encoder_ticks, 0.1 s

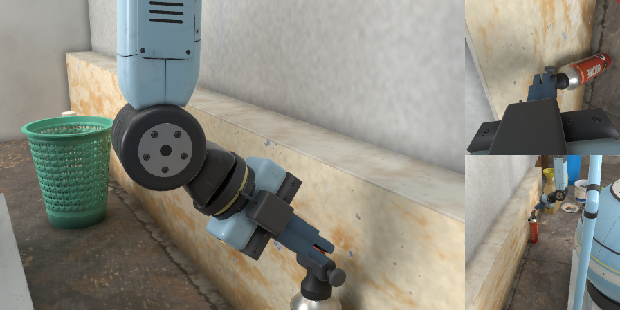R joints -52 100 -4 83 151 55 -100, 529 554 290, 14 77 -63, 12 -64 -76, 3. Camera 968 226 557, -86 43 -28, 45 89 -1
1455,3182,2004,2987,3766,2674,906,3

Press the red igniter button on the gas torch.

1409,3139,1989,3019,3801,2579,889,0
